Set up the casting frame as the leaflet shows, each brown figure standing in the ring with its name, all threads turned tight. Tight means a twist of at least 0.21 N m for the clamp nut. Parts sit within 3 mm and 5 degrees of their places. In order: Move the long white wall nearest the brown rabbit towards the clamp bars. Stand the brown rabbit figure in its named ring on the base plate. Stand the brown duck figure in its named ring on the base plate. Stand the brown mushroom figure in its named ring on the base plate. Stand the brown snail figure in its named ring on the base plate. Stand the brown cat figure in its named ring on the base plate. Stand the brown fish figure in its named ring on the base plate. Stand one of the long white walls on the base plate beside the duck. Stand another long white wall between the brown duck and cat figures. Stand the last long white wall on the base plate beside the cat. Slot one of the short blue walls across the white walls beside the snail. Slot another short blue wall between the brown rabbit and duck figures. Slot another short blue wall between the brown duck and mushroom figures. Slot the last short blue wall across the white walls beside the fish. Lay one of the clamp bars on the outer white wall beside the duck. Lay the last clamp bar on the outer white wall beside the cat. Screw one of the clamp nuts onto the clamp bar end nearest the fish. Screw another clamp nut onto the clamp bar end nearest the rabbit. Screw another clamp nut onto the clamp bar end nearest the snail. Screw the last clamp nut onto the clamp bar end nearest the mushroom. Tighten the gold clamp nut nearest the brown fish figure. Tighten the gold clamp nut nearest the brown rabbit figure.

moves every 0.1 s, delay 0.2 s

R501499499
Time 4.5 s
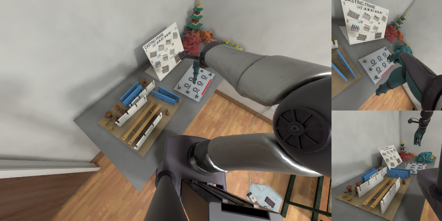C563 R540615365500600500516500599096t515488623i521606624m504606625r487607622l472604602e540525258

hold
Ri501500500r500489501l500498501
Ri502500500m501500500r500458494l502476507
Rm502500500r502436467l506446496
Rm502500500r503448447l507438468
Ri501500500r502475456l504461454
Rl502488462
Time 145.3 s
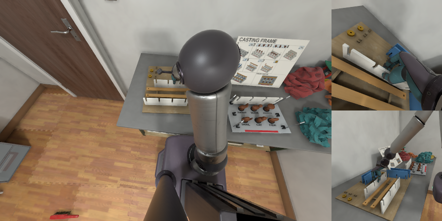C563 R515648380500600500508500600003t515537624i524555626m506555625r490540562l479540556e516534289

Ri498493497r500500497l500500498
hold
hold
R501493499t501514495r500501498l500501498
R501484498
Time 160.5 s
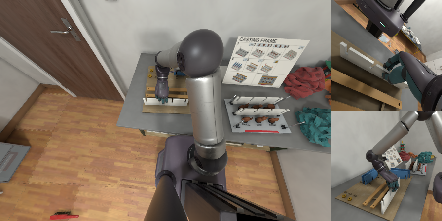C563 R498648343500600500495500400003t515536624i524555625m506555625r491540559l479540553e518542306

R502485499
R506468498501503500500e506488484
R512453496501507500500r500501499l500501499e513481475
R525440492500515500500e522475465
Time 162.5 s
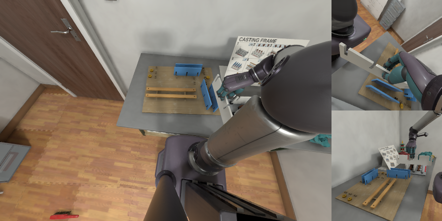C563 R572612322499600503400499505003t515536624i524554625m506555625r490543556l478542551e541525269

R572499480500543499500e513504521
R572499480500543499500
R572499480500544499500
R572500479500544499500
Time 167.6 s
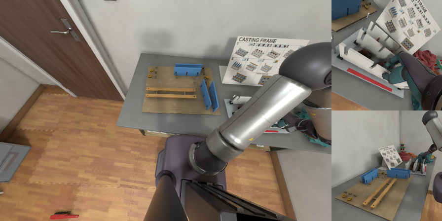C563 R644646302502600502507498600003t515537624i524554626m506555625r490543556l478542551e578544297

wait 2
Rt501506498i499496498m500497499
Rt500499500i500499500m500499500
Rt500498500i500502500m500502500
Rt500496500i500504500m500505500
Rt500494500i501510500m500508500r500499502l500499501
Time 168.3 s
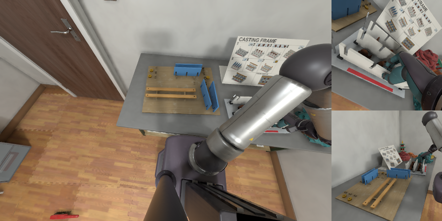C563 R645647302500600502507498600005t515535624i524555626m506556626r490543556l478542551e580545298

Ri500508500r500496503l500498505
R499500500t500498500i500505500r500499505l500499504
Rr500499504l501498504
Rr500502505l501499504
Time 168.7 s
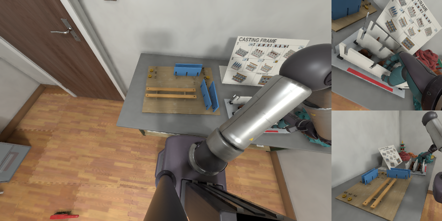C563 R645647302500600502507498600019t515529624i524564626m506563626r490541558l478540553e580545298

Rr500499505l501499504
R500496499i500499500r500499504
R500489499r500499503
R498477500500499500500l500500501
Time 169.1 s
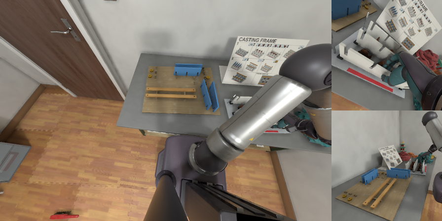C563 R645647302500600502507498600019t515530624i524564626m506564626r490541564l479539558e580545298

R495462503500497500500
R487459510500492500500e476484493
R476466519500484500500e475486495
R462479530500475500500t500499500i500501500e475489499
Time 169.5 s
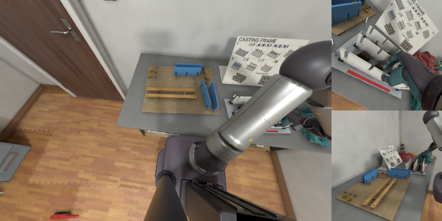C563 R644640302500600502505498600018t515530624i524563626m506564626r490540566l479539559e577543296

R450489541500466500500e475491501
R441495548500460500500e475493504
R436498552499457500500
R435499553499455500500
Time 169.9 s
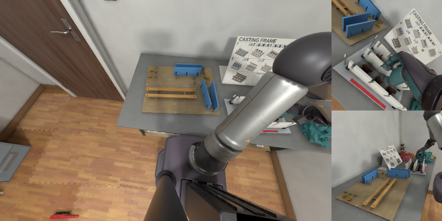C563 R633633312500600502478498598020t515529624i524564626m506564626r490540566l479539559e568538295

R434499554500455500500
R434499554500455501500
R433499554500455501500e480503515
R434499553500455500500e480506519
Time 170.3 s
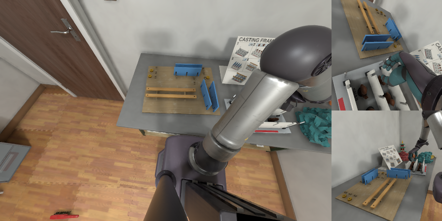C563 R613633330500600501435499576020t515529624i524564626m506564626r490540566l479539559e561537297

R435499553500456500500e480508521
R439503549500459500500e483511523
R447511542500464500500
R460517531500473500500
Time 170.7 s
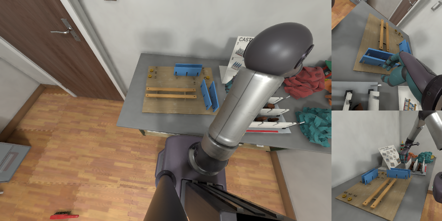C563 R593633347500600500407500536020t515529624i524564626m506564626r490540566l479539559e554538302

R473519520500482500500
R485516511
R493509505501495500500
hold
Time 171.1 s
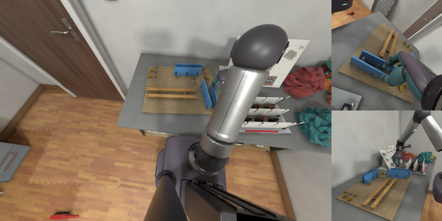C563 R580638357500600500400500508020t515529624i524564626m506564626r490540566l479539559e551542309

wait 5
R501500499
hold
hold
hold
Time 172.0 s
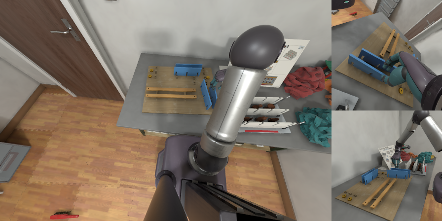C563 R579639358500600500400500505020t515529624i524564626m506564626r490540566l479539559e551543310

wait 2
R500503498
R500508498
R500516498499501500500
R501522498
R500522499
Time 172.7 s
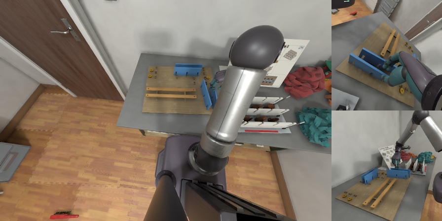C563 R579640358500600500400500505020t515529624i524564626m506564626r490540566l479539559e551543311

R500518499
R500511499
hold
hold
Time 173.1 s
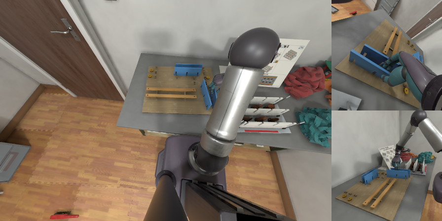C563 R579647358500600499400500506020t515529624i524564626m506564626r490540566l479539559e553546313

Rt500505500i500494500m500494500
hold
Rt500505500i500494500m500494500
Rt500505500i500493499m500494499
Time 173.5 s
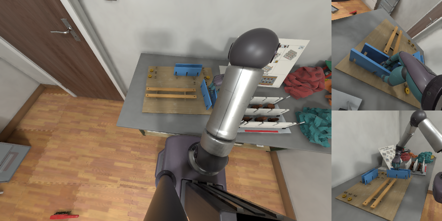C563 R580648358500600499400500506015t515531624i524561626m506561626r490540566l479539559e553546314

Rt500505500i500494500m500494500
R500499499t500505500i500494500m500494500
Rt501505498i499498499m500498499
Rt501512495i498496497m499496496r500500497l500501498
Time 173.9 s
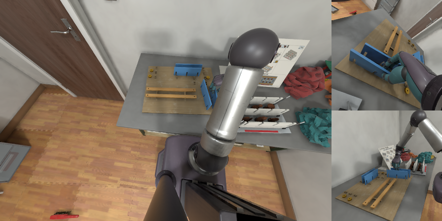C563 R580648358500600499400500506005t515535625i525555626m506555626r490540566l479539559e553546314

Rt502520492i497493496m499493495l501500497
Ri498491496m499492495r500500497l501501497
Rr500500497l501501497
Rr500500497
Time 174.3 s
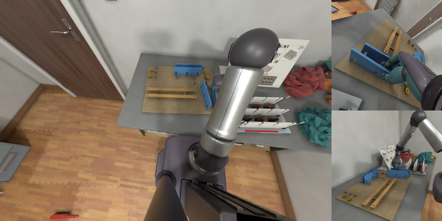C563 R580648358500600499400500506003t515537624i523555625m506555625r490540564l479539557e553546314

Rr500500497l500500498
Rr500500497l500500498
hold
Rr500501497l500501498
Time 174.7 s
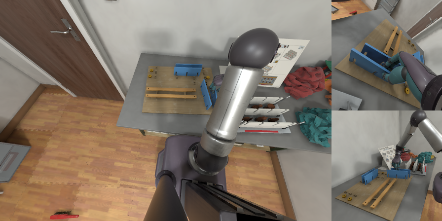C563 R580648358500600499400500506003t515537624i524555625m506555625r490540560l479540554e553546314

hold
hold
R500494499r499501499l500501499e497500500
R501486498e496496496
R505470495e495490489
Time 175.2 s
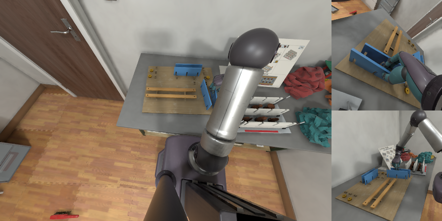C563 R580648358500600499400500506003t515537624i524555625m506555625r491541557l479541552e553546314

R510455490r500501499l500500499e497485481
R523442480e501482475
R535437470e506482473
R549440459500499501500e513485475
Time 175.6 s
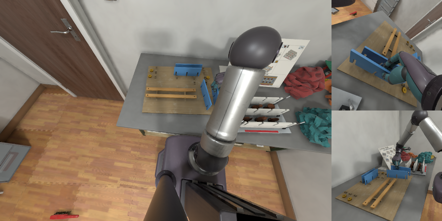C563 R581641357500600500400500506003t515537624i524555625m506555625r490542557l478542551e552544311

R558448451e519491480
R561463448e527495483
R560479449e532499485
R550491457e532501486
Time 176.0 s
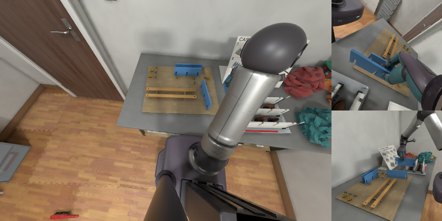C563 R594623346500600500400500505003t515537624i524555625m506555625r490542556l478542551e555538303

R539499466e528502488
R525509478
R514518487
R506521494
